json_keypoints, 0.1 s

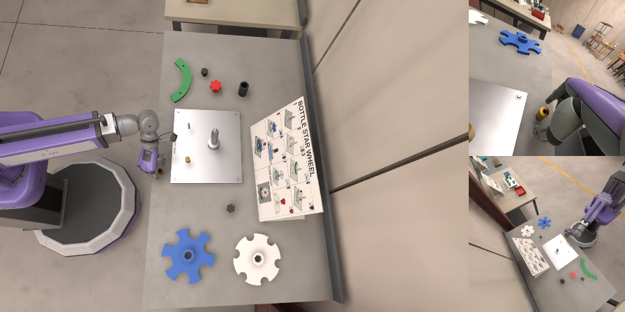R 550 -11 28, 19 -7 -98, -38 -92 0, 28, tips 15 15 122, 15 80 123, 6 36 87, -9 31 78, -18 32 70. Base. Camera 702 -308 1054, 14 31 -94, 99 -9 12
{"arm": {"points": [527.3, -2.3, 145.8, 559.4, 11.0, 28.5, 540.8, -33.6, 28.3], "thumb": [15.2, 14.9, 122.2], "index": [15.4, 80.0, 123.2], "middle": [6.2, 36.4, 86.9], "ring": [-8.5, 31.2, 78.3], "little": [-18.3, 32.1, 70.1]}, "base": [0.0, 0.0, 0.000]}

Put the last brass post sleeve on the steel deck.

{"arm": {"points": [527.3, -2.3, 145.8, 558.5, 9.0, 28.5, 541.6, -31.5, 28.3], "thumb": [15.2, 20.9, 122.2], "index": [14.9, 78.2, 123.2], "middle": [6.2, 36.6, 86.7], "ring": [-8.6, 31.2, 77.4], "little": [-18.1, 32.2, 70.6]}, "base": [-0.1, -0.2, 0.000]}
